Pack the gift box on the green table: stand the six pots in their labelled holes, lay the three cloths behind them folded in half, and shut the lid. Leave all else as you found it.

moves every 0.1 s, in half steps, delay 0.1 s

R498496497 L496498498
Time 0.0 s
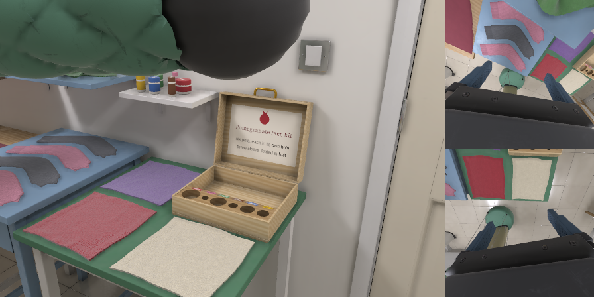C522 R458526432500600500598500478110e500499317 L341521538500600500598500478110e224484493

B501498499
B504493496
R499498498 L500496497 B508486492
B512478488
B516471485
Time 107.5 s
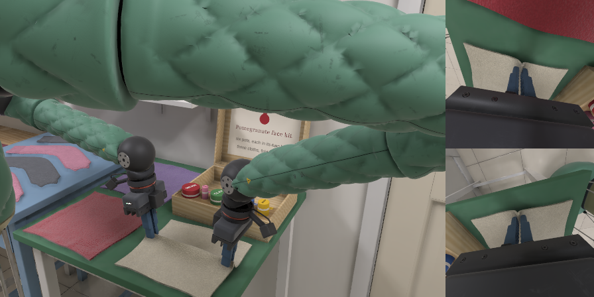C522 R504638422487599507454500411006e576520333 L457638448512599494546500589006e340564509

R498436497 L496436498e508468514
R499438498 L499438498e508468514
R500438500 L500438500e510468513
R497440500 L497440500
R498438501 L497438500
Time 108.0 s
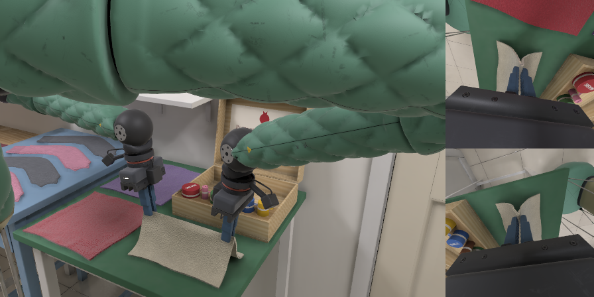C522 R504622422487599507454500411006e577513326 L457622448512599494546500589006e341555513

R501438504502500499500 L500438503503500498500
R503440508505500496500 L503440508506500498500
R507440509506500495500e500480490 L505440509508500497500
R507442512506500495500e503476490 L506442511508500497500
R508442517509500495500 L508442517509500495500
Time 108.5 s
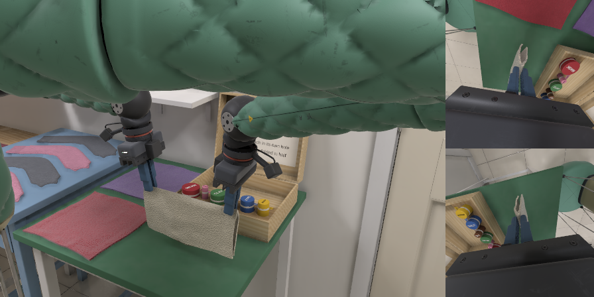C522 R506606424490599511454505411006e577508320 L458606449515599498546495589006e342547516

R509446521509500495500 L510446520509500495500
R515452529509500495500 L515452529509500495500
R519458538511500494500 L518458536511500494500
R522460541511500494500 L519460541511500494500
R521460540511500494500 L519460538511500494500
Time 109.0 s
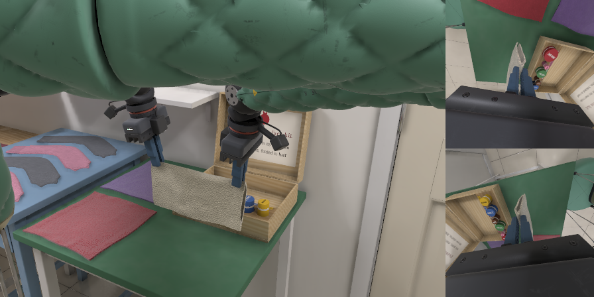C522 R510593432494598520454515412005e577504318 L462593457519598507545485588006e344538518

R515470529508500494500 L514470527509500495495
R507482515505500496500 L507482515506500498500
R501488507e501492512
R498494501 L498494501
hold
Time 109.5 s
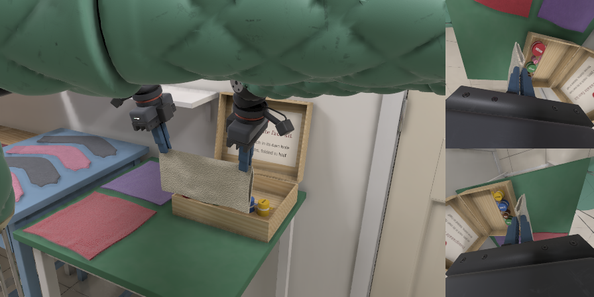C522 R513587437497597524455520413005e577502319 L466588462521597512545479587004e345534519

hold
hold
hold
hold
hold
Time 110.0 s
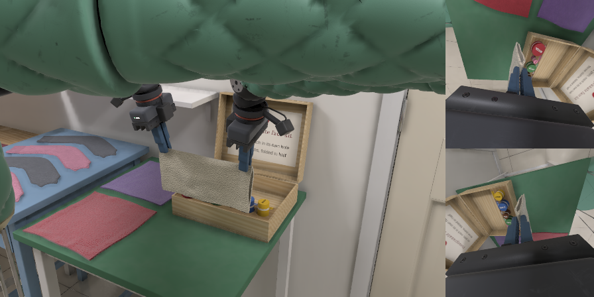C522 R513588437497597524455520413005e577501319 L466587463522597512545479587004e345534519

hold
hold
hold
hold
hold
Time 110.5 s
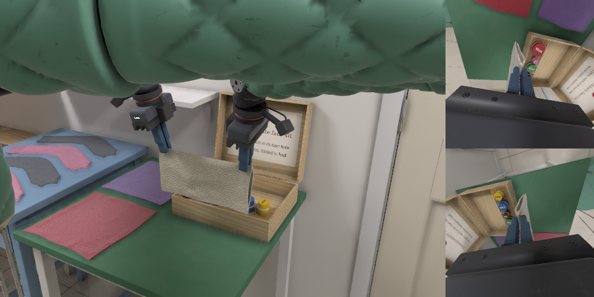C522 R513588437497597524455520413005e577501319 L466587463522597512545479587004e345534519

hold
hold
hold
hold
hold
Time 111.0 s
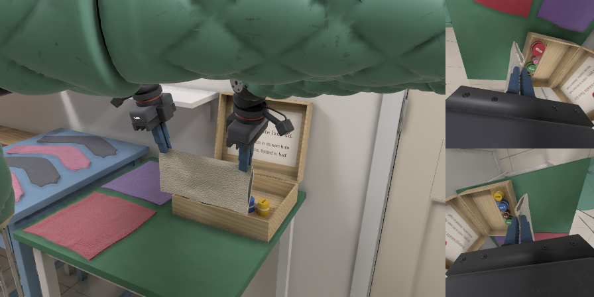C522 R513588437497597524455520413005e577501319 L466587463522597512545479587004e345534519

hold
hold
hold
hold
hold
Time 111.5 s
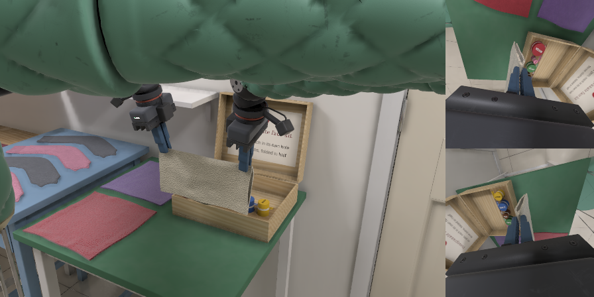C522 R513588437497597524455520413005e577501319 L466587463522597512545479587004e345534519

hold
hold
hold
hold
hold
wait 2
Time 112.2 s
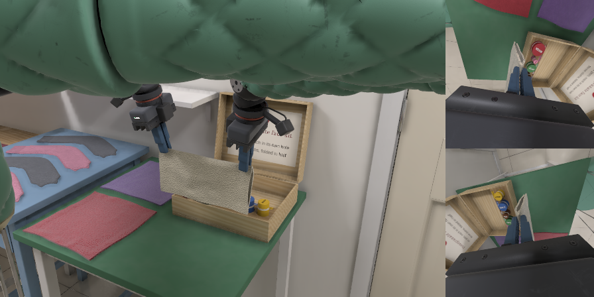C522 R513588437497597524455520413005e577501319 L466587463522597512545479587004e345534519

hold
R503496510502500499500 L503498510502500499500
R511496524 L510498525e501494502
R519496541502500499500 L519496541502500499500e504490502
R526496553503500498500 L525496552503500498500e506492501
R526496556 L526496556
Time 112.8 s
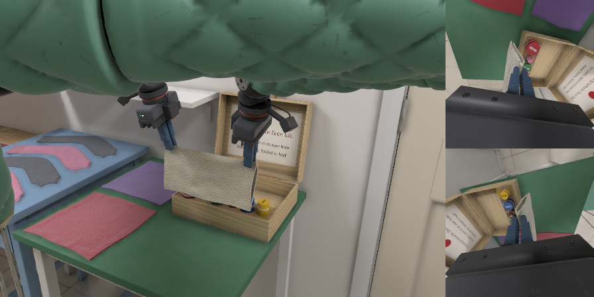C522 R517587444497597525455522413005e577501323 L469587469522597513545478587004e345532519

R527496558503500498500 L527496558503500498500
R529496556 L526496556503500498500
R529496556503500498500e499494551 L527496555504500499500
R526494553503500498500 L527496555504500499500
R527494555503500498500 L526496556505500496500
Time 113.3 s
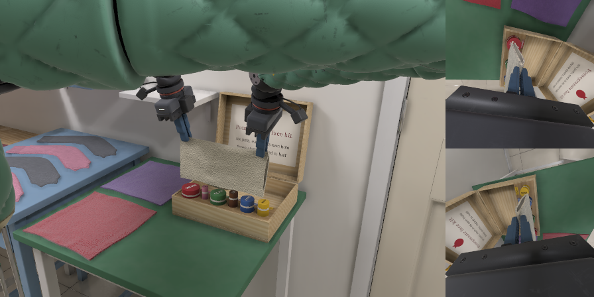C522 R525587460499596527455524414005e577500333 L477587485523596515545476586004e346530520

R529496556503500498500 L526496556
R527496558503500498500 L527494558503500498500
R527496558503500498500e495498555 L529496556503500498500
R527498555503500498500e495498549 L527498555503500498500
R526506553505500496500e494508551 L526506553506500498500
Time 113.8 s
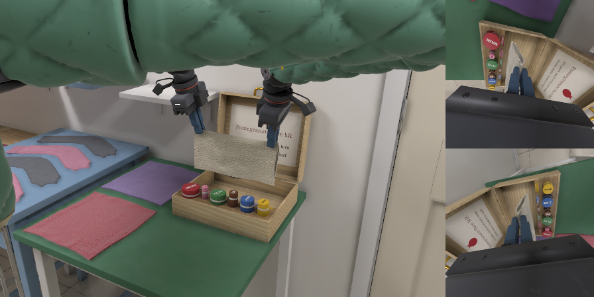C522 R534587476500596530456527414005e577499344 L486588500525595517544473586004e348529520

R524516550506500498500e494514548 L525516552506500498500
R524522550506500498500e492516552 L523522553505500496500
R524524550505500496500e490516559 L523522553505500496500
R522524551505500496500e491520553 L522528551505500496500
R522522551e489520554 L522524548505500496500
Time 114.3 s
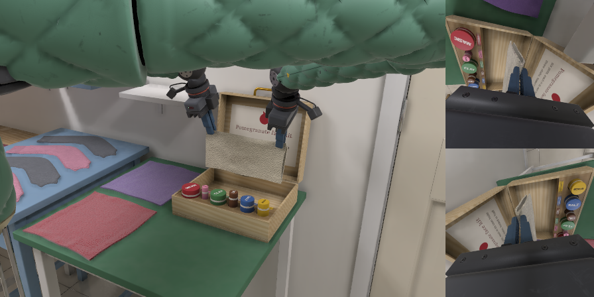C522 R541594490502594533456531415005e575501355 L493593515526594520544469584004e353530519

R518536536503500498500e490524549 L515538536506500498500
R512546526503500498500 L512548526
R509552518503500498500 L509554518503500498500e524528489
R505554516503500498500 L505552516
R501538512 L501538512
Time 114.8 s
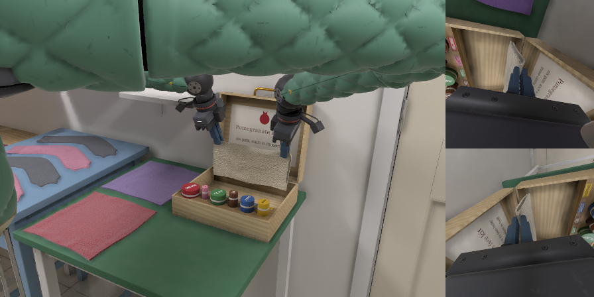C522 R546605498503594535457533416005e573506364 L498605523528593523544467584004e357536517

R501522504 L499524506502500499500
R498506501 L500506503
hold
hold
hold
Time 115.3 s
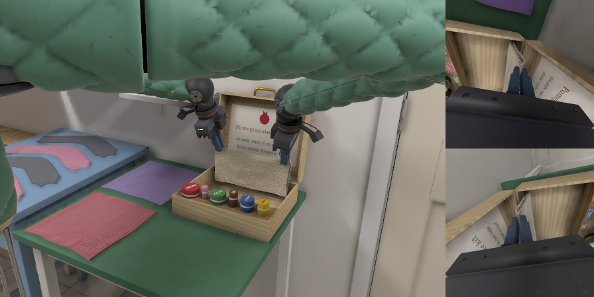C522 R546611500503593536457534416005e572509367 L499611525528593524543466583004e358538516

hold
L497498500
hold
hold
hold
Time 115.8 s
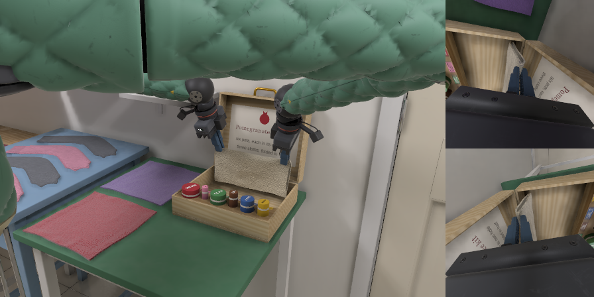C522 R546611500504593536457534416005e572509367 L498611525528593524543466583004e358538516

hold
hold
hold
hold
hold
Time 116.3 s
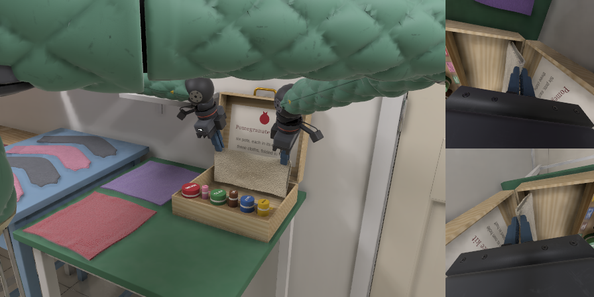C522 R546611500504593536457534416005e572509367 L498611525528593524543466583004e358538516

hold
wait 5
R495502494 L495502494
R493510488 L491508489500500500500
R491518482498500501500 L489516483498500501500
R488522479497500502500 L487522480
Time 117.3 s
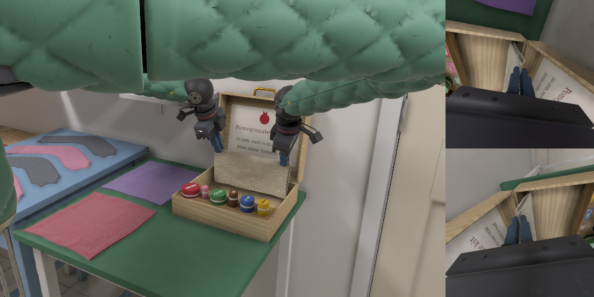C522 R546612499503593536457534416005e573510366 L498612524528593524543466583004e357539516

R486524475496500501500 L486526475497500502500
R485522474496500501500 L485522474494500502500
R485520474495500504500 L485520474494500502500
R485520474495500504500 L485522474496500501500
R485522474494500502500 L485524474495500504500
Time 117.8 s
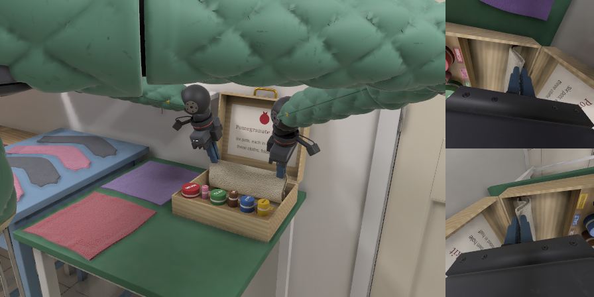C522 R543619493501594533456530415005e573513364 L495619518526594520544470585004e356543515

R485524474494500502500 L485524474495500504500
R486522475494500502500e495508516 L486522475494500502500
R486522475494500502500e495508516 L485524474494500502500
R484522477494500502500 L484524477494500502500
R485526474494500502500 L486526475495500504500
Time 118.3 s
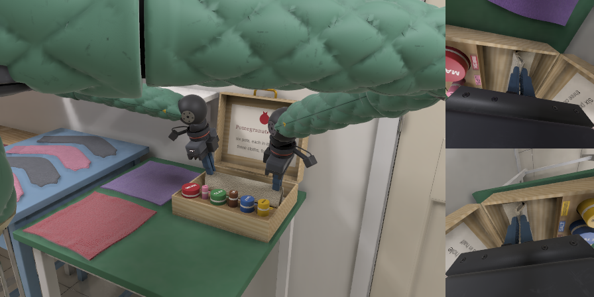C522 R539626487499596528456524414005e573514363 L491626512524596515545475586004e354547514

R487526477495500504500 L486526475495500504500
R488526479495500504500 L487526477494500502500
R487528480496500501500 L487526480494500502500
R488526481496500501500 L488526481
R492518486 L492520486497500502500
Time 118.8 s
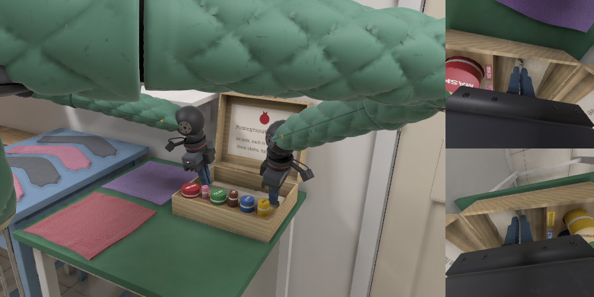C522 R536634481497597523455519413005e573518363 L488634506521597510545481587004e354552513

R493510491 L494510492
L498500497
R498498497
hold
hold
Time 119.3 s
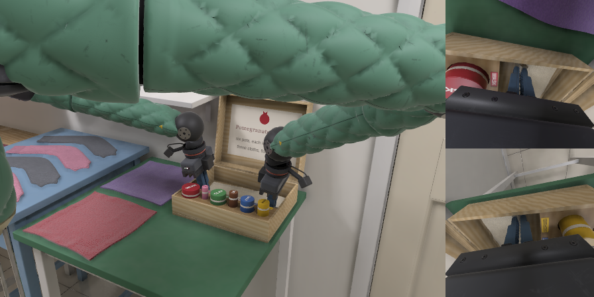C522 R535637479496597522455518413005e573519363 L487637504520598509545482587004e354553512

R495496494492500503500 L492496493494500502500
R492496486486500505500 L490496487486500505500
R491494485485500507500 L491496485485500507500
R491494485488500507500 L492494486486500508500
R493494491491500505500 L493496491
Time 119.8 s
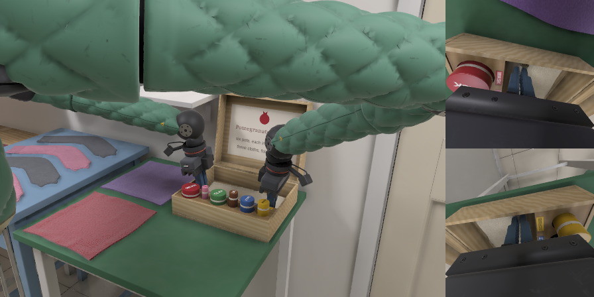C522 R534637477492599515454510412005e572519364 L486637502517599502546490588004e354554512

L496496495497500502500
hold
L497496500
R497496500500500500512 L497496500500500500514
hold
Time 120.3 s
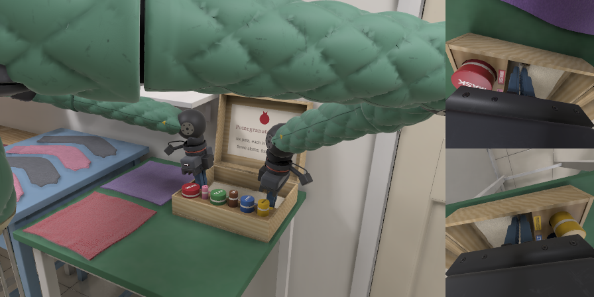C522 R534637476490599511454505411005e572519365 L486637501515599499546495589004e354554512

hold
L497498500500500500497
L497498500500500500491
L496496498499500498491
L498496497499500498510
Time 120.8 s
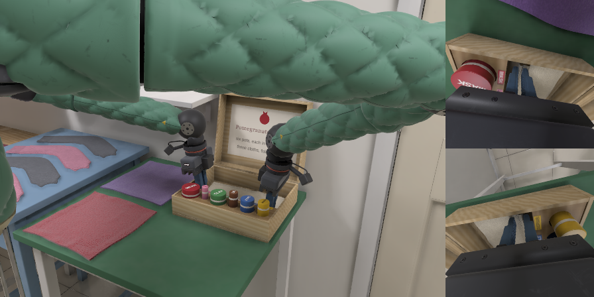C522 R534637476490599511454505411017e572519365 L486637501514599498546495589008e354554512

hold
hold
hold
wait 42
R499488498 L497488500
R499476498 L498476501
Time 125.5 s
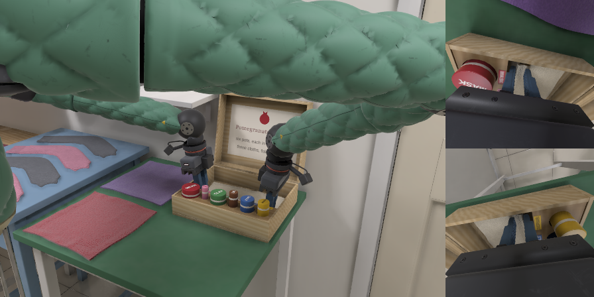C522 R534637476490599511454505411017e572519365 L486637501515599498546495589018e354554512

R497462500e499488508 L498462501
R497452500502500499503e501480504 L497454500
R497450500 L496450498
R496450498498500501506 L495450496500500500505
R493450498 L496450498
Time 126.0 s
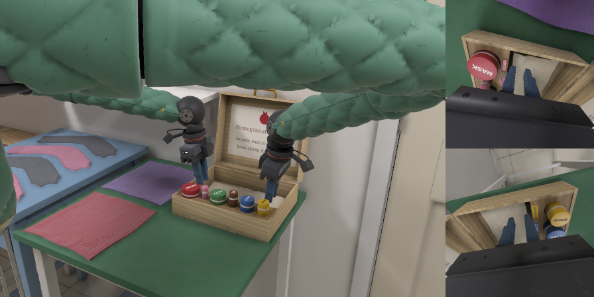C522 R534627476490599511454506411023e573514362 L486626501515599498546495589018e353550514

R493450498497500500503 L494452499498500501504
R493450498 L492452496
R492454496 L493454498
R495466496498500501500 L494464499
R496478498 L495478496498500501500
